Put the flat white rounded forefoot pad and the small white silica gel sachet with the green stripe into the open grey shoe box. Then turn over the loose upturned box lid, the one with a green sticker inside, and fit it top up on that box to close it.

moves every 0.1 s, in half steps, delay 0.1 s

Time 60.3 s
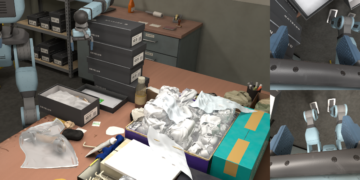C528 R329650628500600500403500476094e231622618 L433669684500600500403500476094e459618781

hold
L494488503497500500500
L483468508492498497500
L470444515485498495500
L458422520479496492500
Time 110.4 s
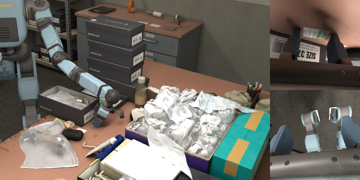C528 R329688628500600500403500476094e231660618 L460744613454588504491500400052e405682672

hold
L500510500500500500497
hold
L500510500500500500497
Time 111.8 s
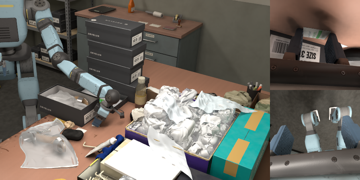C528 R329688628500600500403500476094e231660618 L460744613454588504491500400044e405683672

L500480500500500500497
L503474500
L503474497
L503478497500500500497
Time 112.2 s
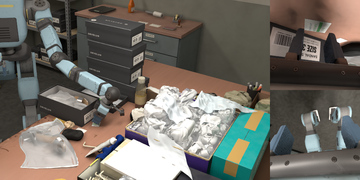C528 R329688628500600500403500476094e231660618 L460739613454588504491500400040e403682671

L500486500
R500500500
hold
hold
L500500500500500500515
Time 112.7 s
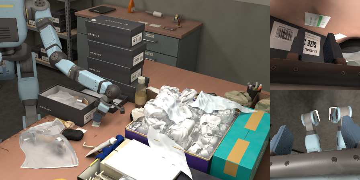C528 R329688628500600500403500476094e231660618 L460737613454588504491500400038e402682670

hold
hold
hold
L500510500
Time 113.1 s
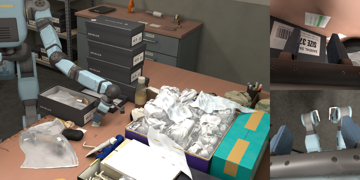C528 R329688628500600500403500476094e231660618 L460736613454588504491500400053e402682670

L497526500
L497532503
L499528501
L500522500
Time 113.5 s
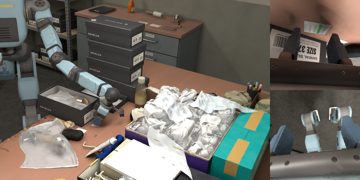C528 R329688628500600500403500476094e231660618 L460742613454588504491500400053e403683671

L499518501
L500512500
hold
hold
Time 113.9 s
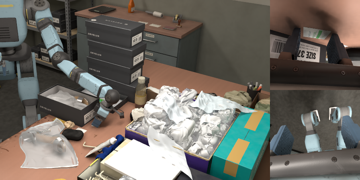C528 R329688628500600500403500476094e231660618 L460744613454589504491500400053e405683672

L500510500501500501497
hold
hold
L499510501500500500497
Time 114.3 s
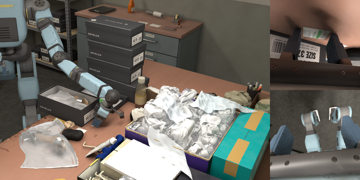C528 R329688628500600500403500476094e231660618 L460744613453588504491500400050e406682673

hold
L500510500500500500497
hold
L499510501500502500497
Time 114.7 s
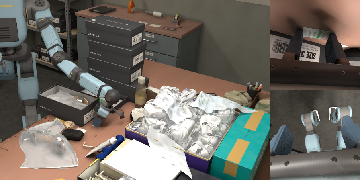C528 R329688628500600500403500476094e231660618 L460744613454589504491500400045e405683672

hold
L497510500
L499510499
L503508497
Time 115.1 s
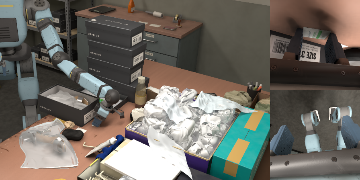C528 R329688628500600500403500476094e231660618 L460744613454589505490500400044e405683672

L511508498500500497500
L520508495500500494500
L527508491499500490500
L533510491499500484500
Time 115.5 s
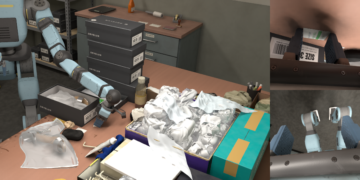C528 R329688628500600500403500476094e231660618 L463744612457590504490500400044e408681673

L536510491499500479500
L534510490498500477500
L534512490498498474497
L536510491498498477500
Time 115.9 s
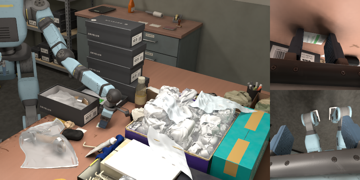C528 R328688628500600500403500476094e231660618 L470745609472596503490500400042e411679674

L530510494498500480500
L521510496499500487500
L510508496500500494500
L507508499500500497500
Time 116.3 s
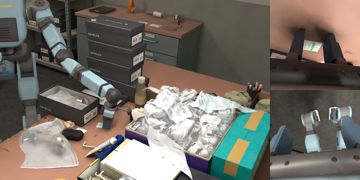C528 R329688628500600500403500476094e231660618 L475745608483599502491500400038e410680674

hold
hold
L501502499
hold
hold
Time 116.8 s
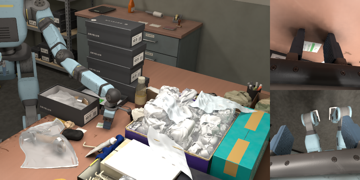C528 R329688628500600500403500476094e231660618 L475745608484599502491500400038e410679674

hold
hold
L500494500500492500500
L499486501501484499509
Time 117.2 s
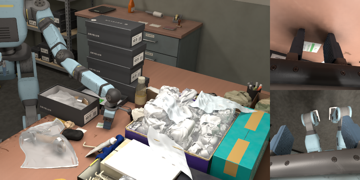C528 R329688628500600500403500476094e231660618 L475745608484599501491500400039e411679674

L497482500503476497500
L496482498503468497500
L496488498503464497500
L497496500503464497500
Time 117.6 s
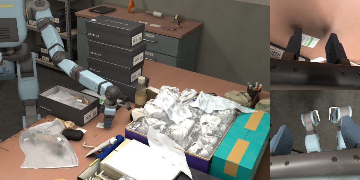C528 R329688628500600500403500476094e231660618 L475741608486599500512502401047e406681672

L496500498503466497500
L494500497503466497500
L496498498502464496500
L497498500502464496500
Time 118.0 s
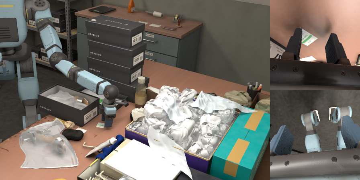C528 R329688628500600500403500476094e231660618 L474741608488599498538503408047e402683671

L494500500503464497500
L494500500503464497500
L494500500503466497500
L494500500503466497500
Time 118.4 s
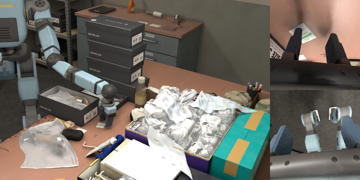C528 R329688628500600500403500476094e231660618 L473741608492600497562503422047e398684670

L493500498504464496500
L492500500504464496500
L489500500502464496500
L487502498502464496500
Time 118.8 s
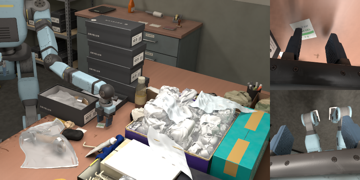C528 R329688628500600500403500476094e231660618 L471741608495600498581503442047e395685669

L489502500503466497500
L489504500503466497500
L489502500503464497500e478498491
L487502498503466497500e478496491
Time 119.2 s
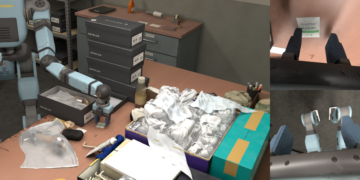C528 R329688628500600500403500476094e231660618 L469741608498600498594501466047e390686668

L490502498503472497500
L494502500503480497500
hold
hold
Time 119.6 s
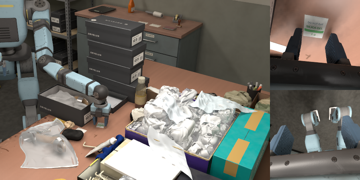C528 R329688628500600500403500476094e231660618 L467742607500600500599500484047e386686666

hold
L497510500
L496520501
L496522501
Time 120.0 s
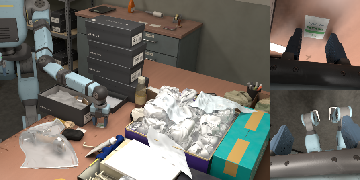C528 R329688628500600500403500476094e231660618 L466743607500600500599500484047e386686666

L500516500
L500514500
L500514500
L499514501
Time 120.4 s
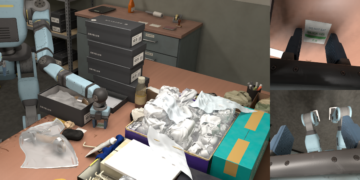C528 R329688628500600500403500476094e231660618 L466746607500600500599500484047e387687667

L499514501499500501497
hold
hold
L500514500500500500497
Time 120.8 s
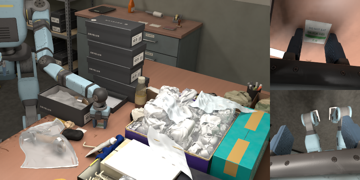C528 R329688628500600500403500476094e231660618 L466746607500600499599500484044e387687667

hold
L500514500500500500497
hold
L500514500500500500497
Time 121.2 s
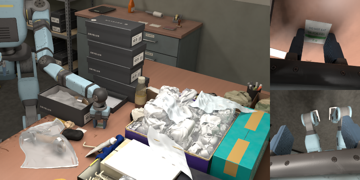C528 R329688628500600500403500476094e231660618 L466746607500600500599500484040e387687667

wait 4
L500512503
L501510501
L500504500
L500500500
L500492500
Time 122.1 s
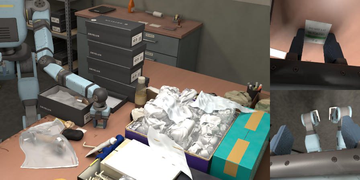C528 R329688628500600500403500476094e231660618 L466746607500600500599500484039e387687667

L500482500
L501474499499500501497
L501472499
L501478499
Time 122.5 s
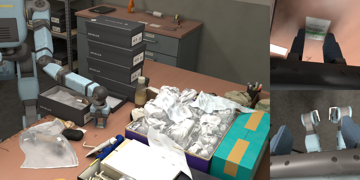C528 R329688628500600500403500476094e231660618 L466742607500600500599500484037e386687667

L501486499
hold
hold
hold
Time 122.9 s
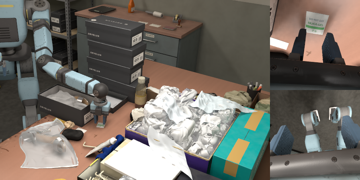C528 R329688628500600500403500476094e231660618 L466739607500600499599500484034e386686666

L500500500500500500513
hold
hold
hold
L500504500
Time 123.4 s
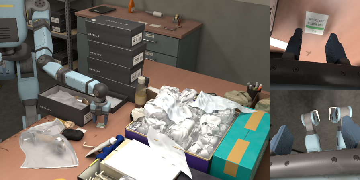C528 R329688628500600500403500476094e231660618 L466739607500600499599500484047e386686666

L499520501
L499532501501500499500
L499530501
L500522500
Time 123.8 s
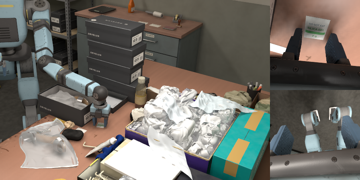C528 R329688628500600500403500476094e231660618 L466744607500600500599500484047e386687667

L501518501
L501514501
hold
L500512500
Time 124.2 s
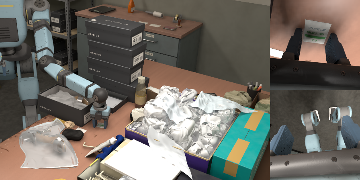C528 R329688628500600500403500476094e231660618 L466746607500600500599500484047e387687668

L500512500500500500488
hold
hold
hold
hold
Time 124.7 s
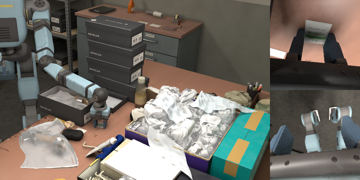C528 R329688628500600500403500476094e231660618 L466746607500600500599500484039e388687668

L501512501500500500495
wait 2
L501510501
L501506501
L501502501
L500496500
L500488500
L500480500
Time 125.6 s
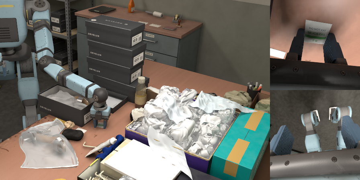C528 R329688628500600500403500476094e231660618 L466746607500600500599500484039e387688667

L500476500
L501474499
L503478497
L501486499
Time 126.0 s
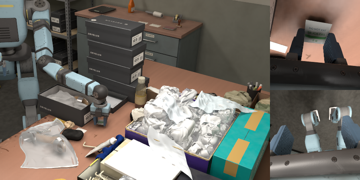C528 R329688628500600500403500476094e231660618 L467741607500600500599500484039e386686666

L500492500
hold
hold
hold
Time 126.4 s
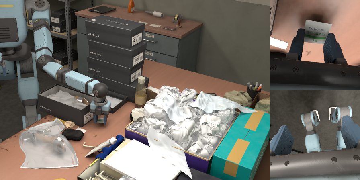C528 R329688628500600500403500476094e231660618 L467739607500600500599500484039e386686666

Le505508506
Le515524519
Le523536530
L501502501e529538536
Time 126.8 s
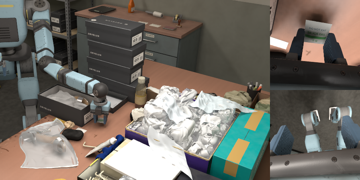C528 R329688628500600500403500476094e231660618 L467738607501600500599500484039e387688668

Le531534536
Le534530536
Le537526536
Le540522537
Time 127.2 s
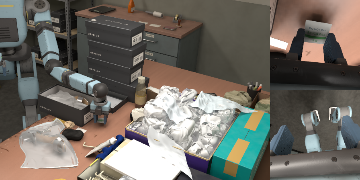C528 R329688628500600500403500476094e231660618 L467739607501600500599499484039e394696676

Le540518537
Le543514537
Le544510535
Le546504534
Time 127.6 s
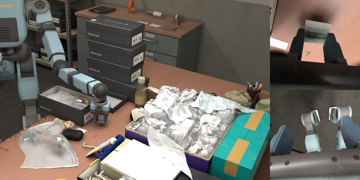C528 R329688628500600500403500476094e231660618 L467739607501600500599499484039e402700684

Le547500533
Le547496533
Le549492531
Le547488530
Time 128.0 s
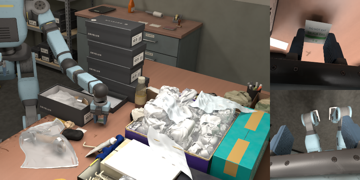C528 R329688628500600500403500476094e231660618 L467739607501600500599499484039e412700691

Le547482527
Le547478524
Le546474523
Le545472521
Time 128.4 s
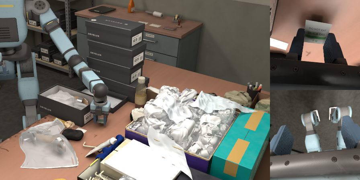C528 R329688628500600500403500476094e231660618 L467739607501600500599499484039e423696697

L500488500e534476515
L503474500e521484508
L503448500499502501500
L503422500499504501500
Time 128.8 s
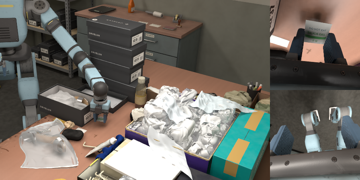C528 R329688628500600500403500476094e231660618 L467735607500600500599500484039e430692700

L493408504496508501500
L480408514494512503500e529488528
L457434527493518504500e527504546
L435466542491522505500e517528561
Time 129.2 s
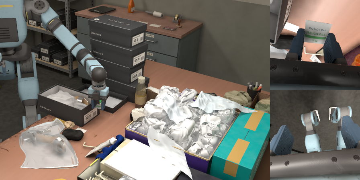C528 R329688628500600500403500476094e231660618 L463716609499600496597500477039e434689704

L419488549489522505500e506542568
L508508500501500501500
R511500500 L510504499499500501500
hold
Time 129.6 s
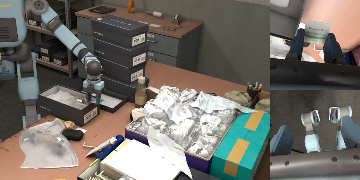C528 R328688628500600500403500476094e231660618 L457712612499600494596499471039e436691710

R508500500 L506510500
hold
L506506500
L503502494
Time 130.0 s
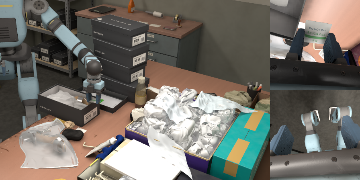C528 R328688628500600500403500476094e231660618 L457712612499600493596499471039e436691710

L500498492
L497496491
L497496494
hold
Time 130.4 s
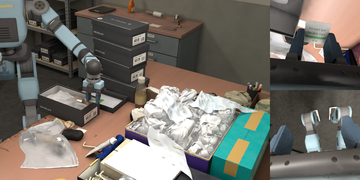C528 R329688628500600500403500476094e231660618 L457711611498600493596500471039e436690708

hold
hold
hold
L500500500e489510494
Le472526485
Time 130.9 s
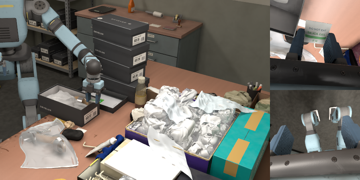C528 R329688628500600500403500476094e231660618 L457710610498600493596500471039e436690708

Le461532479
Le455530476
Le455528476
Le469520482
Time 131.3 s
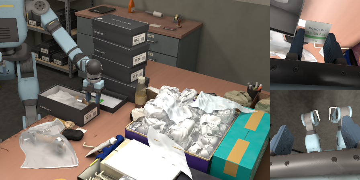C528 R329688628500600500403500476094e231660618 L457710610498600493596500471039e428696704

hold
hold
R500500500
R500496500 L500496500
R499486499e500484500 L500486500e499486499
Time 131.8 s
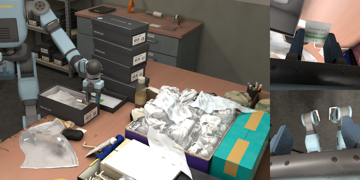C528 R329688628500600500403500476094e231660618 L457710610498600493596500471039e424699701

R500472500e499470501 L500472500e497470500
R500462500e500460500 L500460500e500458500
R500454500e500456500 L500452500e501456499
R500450500e501454499 L500450500e501456499
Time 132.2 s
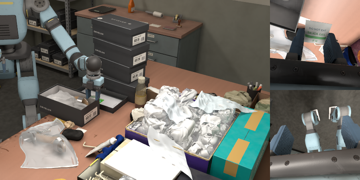C528 R329682628500600500403500476094e231654618 L457704610498600493596500471039e424693701

R500452500e501456499 L500454500e501458499
R500460500e500460500 L500460500e500460500
R500462500e500462500 L500462500e500460500
R500462500e500462500 L500462500e500460500
